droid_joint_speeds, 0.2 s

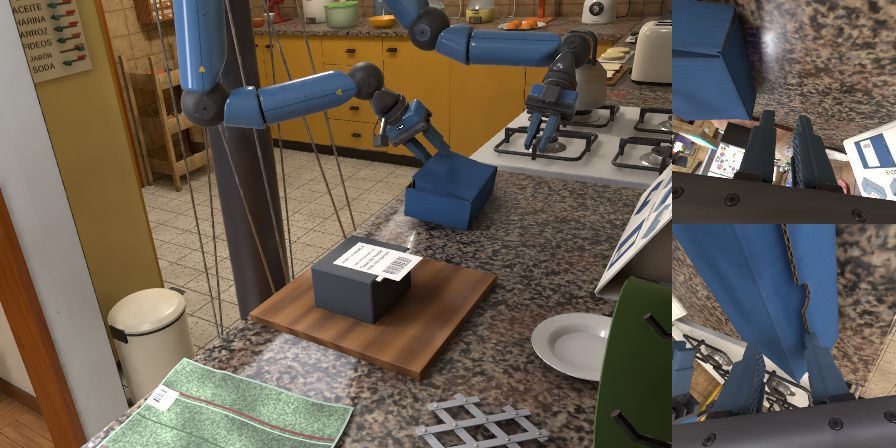R joints -41 -14 112 -1 -58 -56, 392 52 101, 50 41 -76, -84 -1 -55, 38. L joints 7 30 58 43 -99 -91, 582 126 120, -9 -69 -71, 99 1 -14, 19. Torso joints 841. Base. Camera 921 -1085 542, -52 74 -43, 83 55 -8

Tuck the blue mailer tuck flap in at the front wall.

[-0.01, -0.02, 0.02, -0.01, 0.01, 0.01, 0.60, 0.00, -0.03, 0.06, 0.00, -0.02, 0.02, 0.80, 0.001, 0.000, 0.000, 0.00]
